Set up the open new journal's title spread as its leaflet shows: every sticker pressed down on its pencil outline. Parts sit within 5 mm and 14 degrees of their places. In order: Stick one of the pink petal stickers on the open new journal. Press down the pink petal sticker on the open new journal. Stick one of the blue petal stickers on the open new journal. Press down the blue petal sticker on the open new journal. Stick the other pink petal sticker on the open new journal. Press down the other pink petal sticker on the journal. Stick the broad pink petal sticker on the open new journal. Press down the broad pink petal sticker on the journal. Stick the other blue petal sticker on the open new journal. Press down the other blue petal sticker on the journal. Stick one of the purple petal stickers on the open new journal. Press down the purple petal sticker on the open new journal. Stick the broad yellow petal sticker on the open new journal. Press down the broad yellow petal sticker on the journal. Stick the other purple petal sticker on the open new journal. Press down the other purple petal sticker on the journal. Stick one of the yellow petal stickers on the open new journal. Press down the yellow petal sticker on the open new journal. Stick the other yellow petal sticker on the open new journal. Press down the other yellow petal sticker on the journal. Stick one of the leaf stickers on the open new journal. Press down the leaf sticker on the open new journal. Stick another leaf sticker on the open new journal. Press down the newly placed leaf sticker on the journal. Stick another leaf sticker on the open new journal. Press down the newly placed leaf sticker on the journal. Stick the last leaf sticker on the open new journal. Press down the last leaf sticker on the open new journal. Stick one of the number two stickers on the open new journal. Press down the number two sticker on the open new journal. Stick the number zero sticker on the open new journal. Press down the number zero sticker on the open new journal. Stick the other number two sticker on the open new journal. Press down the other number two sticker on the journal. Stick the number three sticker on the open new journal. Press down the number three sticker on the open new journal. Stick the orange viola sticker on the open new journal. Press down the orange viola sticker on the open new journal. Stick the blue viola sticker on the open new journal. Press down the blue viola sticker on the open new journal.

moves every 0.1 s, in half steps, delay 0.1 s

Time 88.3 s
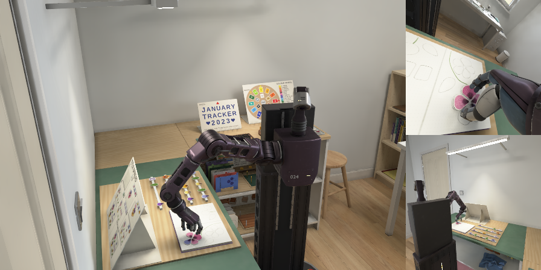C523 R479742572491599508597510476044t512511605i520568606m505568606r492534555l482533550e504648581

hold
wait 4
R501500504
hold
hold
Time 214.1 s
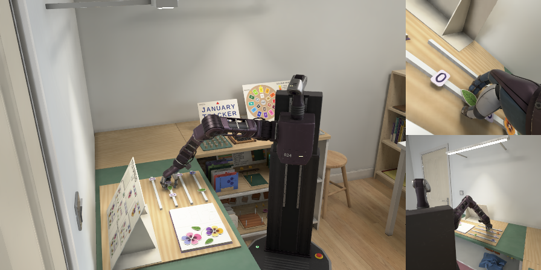C523 R449749671499600494402498482035t513515605i520563606m505563606r492533555l482532550e506657651

hold
hold
hold
Rt500505500i500494500m500494500
hold
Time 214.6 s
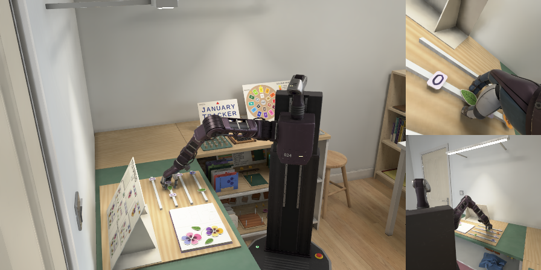C523 R449749672499600495401498488035t513515605i520563606m505563606r492533555l482532550e507657650

R502496500t500505500i500494500m500494500
Rt500505500i500496500m500496500
R502498500t500503499i500497499m500498499
Rt500503499m500498499r500501499l501501499
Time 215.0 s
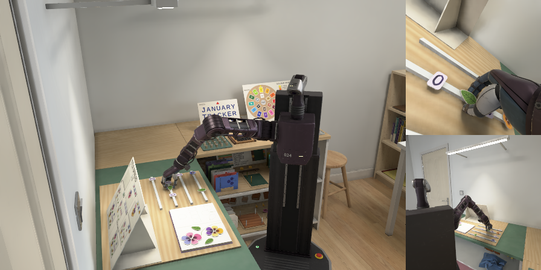C523 R449748672499600495401498488024t513520605i520557606m505557606r492533555l482532550e507657650

Rt500504499i500497499m500497499r500501498l501501498
hold
Rl500500498
Rr500500499
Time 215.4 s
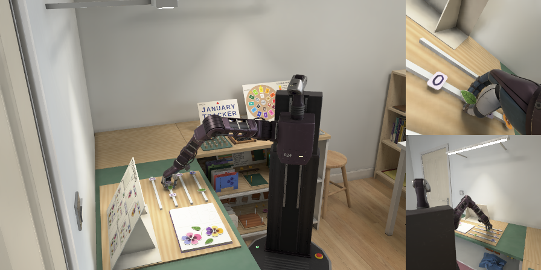C523 R449748672499600495401498488022t513520605i520555605m505556605r492534554l483533549e507657650

R502494502
R502488502
R502482500
R502476500
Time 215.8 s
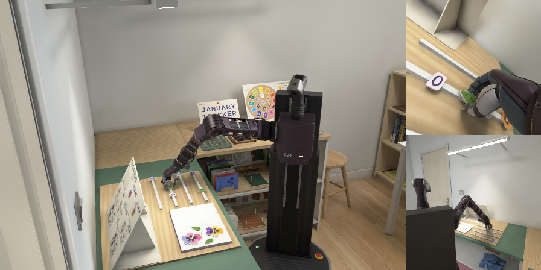C523 R449747672499600495401498488022t513520605i520555605m505556605r492534553l482533548e507656650

R502470500
R502468502
R502478502
hold
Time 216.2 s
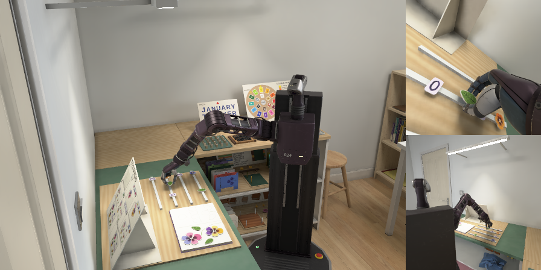C523 R449742672499600495401498488022t513520605i520555605m505556605r492534553l482533548e509652650

hold
hold
B501500504
B504502516
B508504533
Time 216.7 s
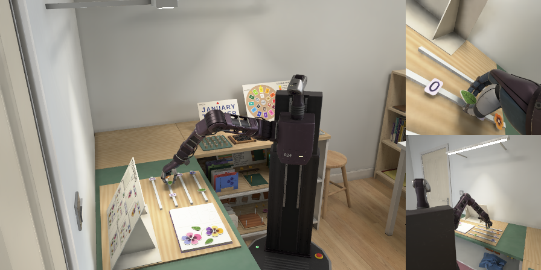C523 R449741671499600495401498487022t513520605i520555605m505556605r492534553l482533548e509651650

B512505549
B515506561
B517508566
B517508567
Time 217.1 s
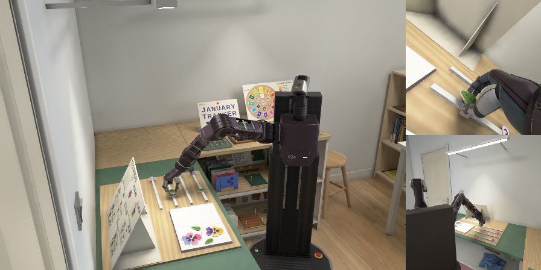C523 R455741645500600494403498474022t513520605i520555605m505556605r492534553l482533548e517651632

B515507562
B513506553
B510504538
B506502522
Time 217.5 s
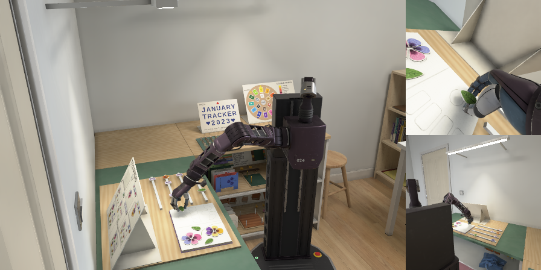C523 R468741609501600495410498457022t513520605i520555605m505556605r492534553l482533548e532651608

hold
hold
Rt501505499
hold
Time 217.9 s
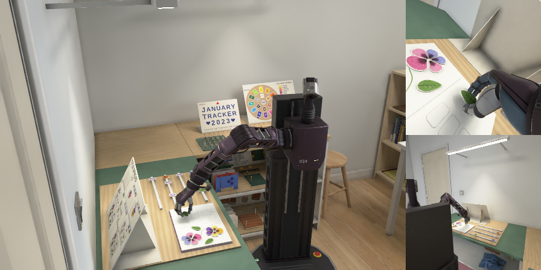C523 R472741602501600495411498454022t513520605i520555605m505556605r492534553l482533548e536651603

hold
R513494501500508500500
R524488505500516500500
R541486510500528500500
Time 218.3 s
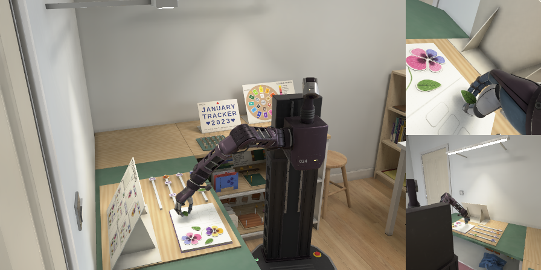C523 R472741602501600495411498455022t513521604i520555605m505556605r492534553l482533548e536651603

R555488510500538500500
R570496511500548500500
R576502512500554500500
R577510516500556500500
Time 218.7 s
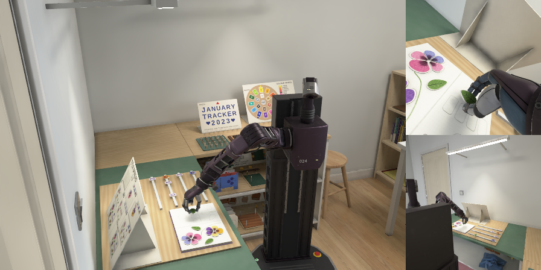C523 R482739604499600494402498479022t513521604i520555605m505556605r492534553l482533548e548648597

R573516515500552500500
R564522513502544500500
R554524511502536500500
R536520506500526500500
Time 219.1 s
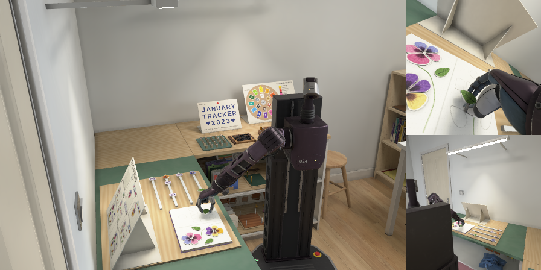C523 R497742606497600495401498515022t513521604i520555605m505556605r492534553l482533548e564650591

R524516505500516500500
R513514503500508498500
R506512501
R502508502
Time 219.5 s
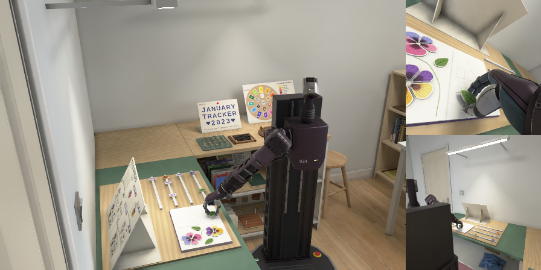C523 R502746607496600495404498528022t513521604i520555605m505556605r492534553l482533548e568653589

R500506502
hold
hold
hold
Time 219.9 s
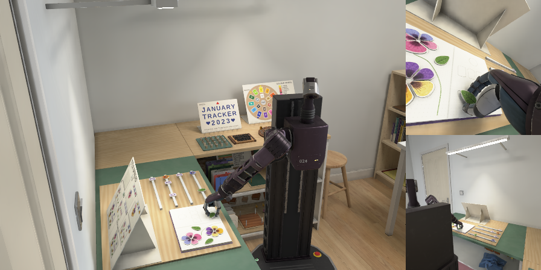C523 R502747607497600495404498528022t513521604i520555605m505555605r492534553l482533548e568655588

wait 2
Rt500502500i500499500m500499500
Rt499500500i500499500m500499500
Rt500498500i500502500m500502500
Rt500496500i500504500m500504500
hold
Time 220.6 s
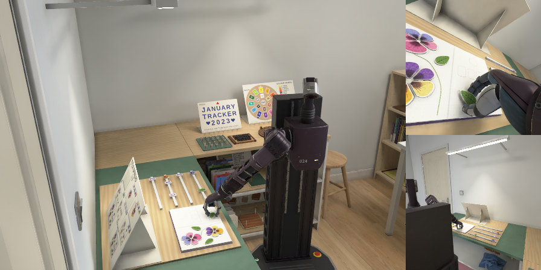C523 R502747607497600495404498528024t513519605i520556605m505556605r492534553l482533548e568655588

Ri500503500m500503500
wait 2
R502496500
R502490500
R510488498499500496500t500501500i500501500m500501500r500500501l500500501
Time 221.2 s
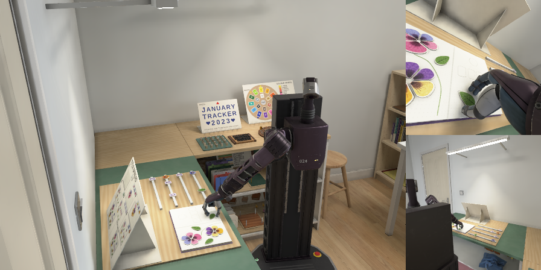C523 R502747607497600495404498528031t513516605i520560605m505560605r492534553l482533548e568654588

R521490493497500486500r500500502
R527492490494500483500
R523494493495500485500t500501500l500500501
R516502497498500490500r500500501l500500501
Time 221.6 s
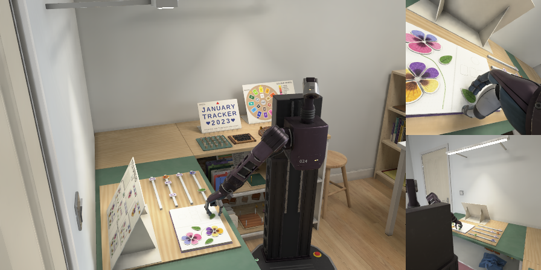C523 R506745606504600493404506528031t513517605i520561605m505561605r492534554l482533548e565648592

R508512498l500500501
R502514500l500500501
hold
R502502500
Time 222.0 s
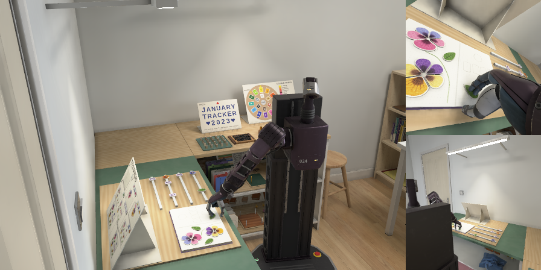C523 R507746605508599492405510528030t513518605i520560605m505560605r492534555l482533550e563646593

R502492500m500502501
R502480502
R502470502
R502470502
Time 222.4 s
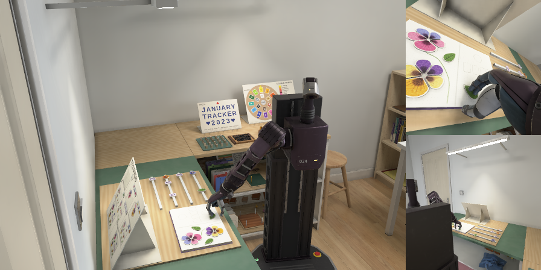C523 R507745605508599492405510528030t513518605i520561605m505561605r492534555l482533550e563644594

R502480502m500499500
R500490502
hold
hold
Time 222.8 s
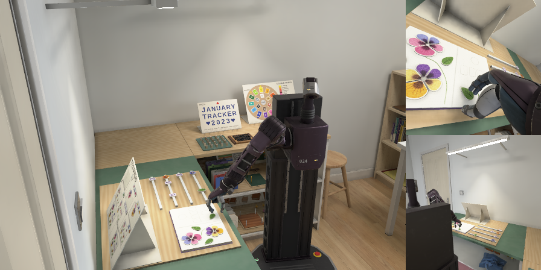C523 R507741605508599492405510528030t513518605i520561605m505561605r492534555l482533550e564640596

hold
B500500496
B500500484
B500500467
B500500451
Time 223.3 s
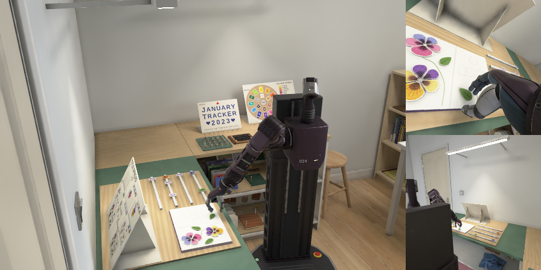C523 R506741607508599492405510530030t513518605i520561605m505560605r492534555l482533550e562640597

B500500440
B500500435
B500500434
B500500438
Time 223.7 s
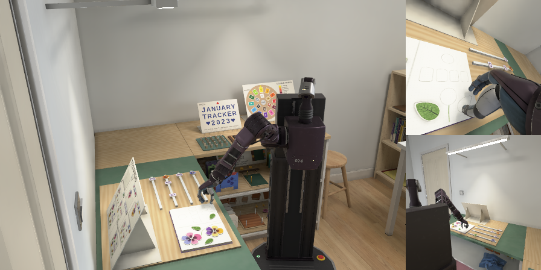C523 R495741627507599491411510545030t513518605i520561605m505560605r492534555l482533550e549640607

B500499448
B499499463
B499500481
hold
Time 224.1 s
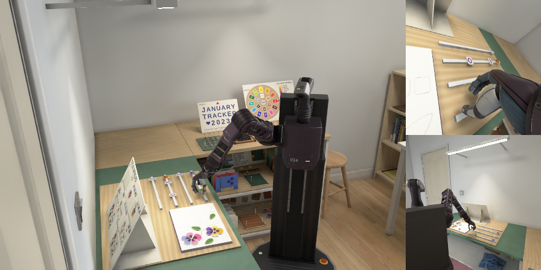C523 R488741647505599490420510558030t513518605i520561605m505560605r492534555l482533550e538640619

hold
hold
hold
hold
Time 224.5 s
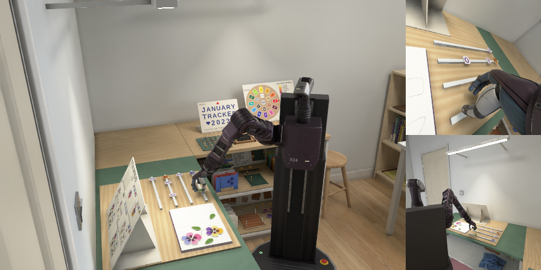C523 R488741648505599490420510559030t513518605i520561605m505560605r492534555l482533550e537640620

hold
R502498502500498500500i500501500m500501500
R498490502500490500500t500497500i500504500m500504500
R493482508500480502500
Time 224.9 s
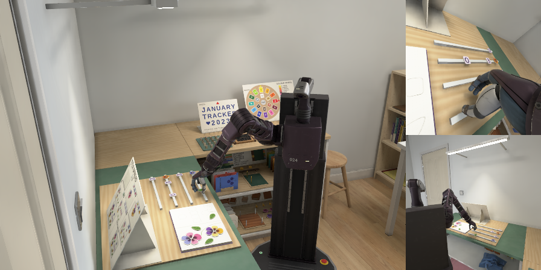C523 R488741648505599490420510559030t513518605i520561605m505561605r492534555l482533550e537640620

R488472513500466502500
R485466517501452504500
R484464520501440504500
R485466524501432504500
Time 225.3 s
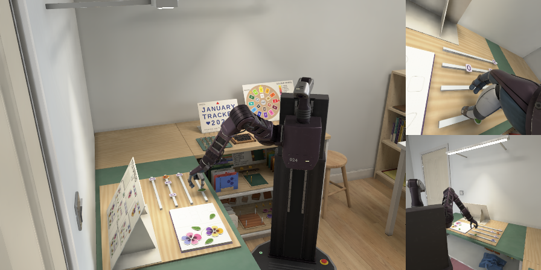C523 R485735651506599492407509535037t513515605i520564605m505564605r492534555l482533550e537637623

R489472527501428504500e465488538
R496480528501428506500e458496542
R502490528499426506500e451504546
R506500527499426504500e445512547
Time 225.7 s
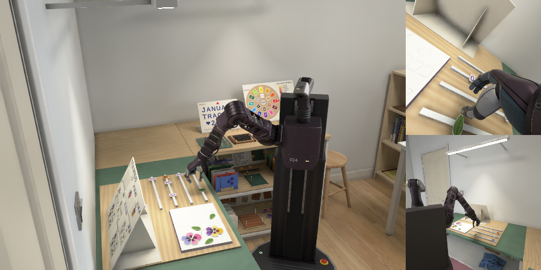C523 R483730656506600496401505485037t513515605i520565605m505564605r492534555l482533550e531635630

R512512528497426505500e438520552
R518522527497428505500e436528555
R524536526497430505500e438538552
R525544523497434503500e440536564
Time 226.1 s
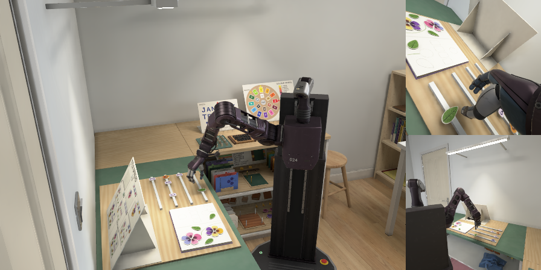C523 R485733662505600497422502438037t513515605i520565605m505564605r492534555l482533550e519638640

R525548519497444503500e447530569
R521544514497456503500e459528556
R516534509498470500500e473522537
R511522504498482500500e484512530
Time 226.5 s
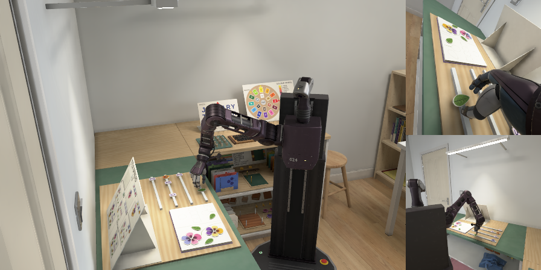C523 R490742665504600496450499414037t513515605i520565605m505564605r492534555l482533550e509644652

R506512501498492500500e491502524
R504506501500496500500e494498520
hold
hold
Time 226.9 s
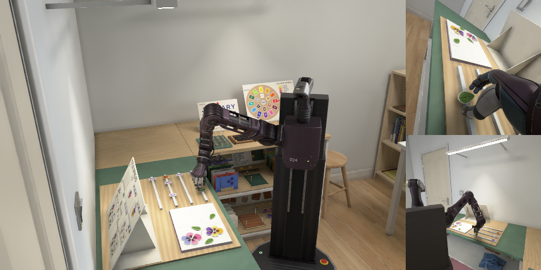C523 R490745666504600496455498411037t513515605i520565605m505564605r492534555l482533550e507646657

R502500500500500500500
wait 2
R497504495
R494510489
R494516491
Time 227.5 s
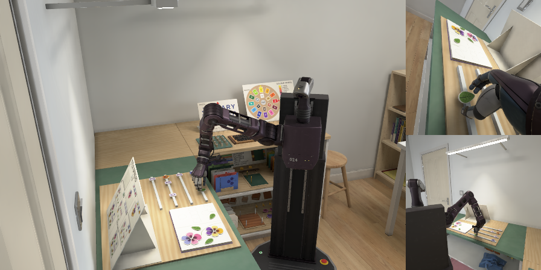C523 R490745665504600496455498411037t513515605i520565605m505564605r492534555l482533550e507646657

R499516496
R500510498
hold
R502500500
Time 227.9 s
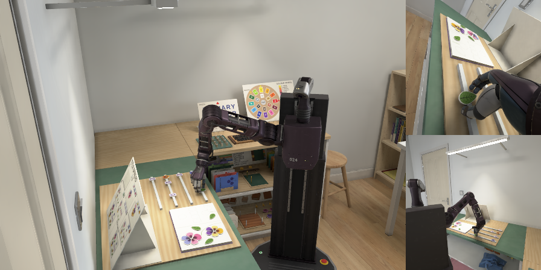C523 R489748664504600496455498410037t513515605i520565605m505564605r492534555l482533550e505648658

hold
hold
R501500496500528502500
R500500492500558502500
R502498489500572500500
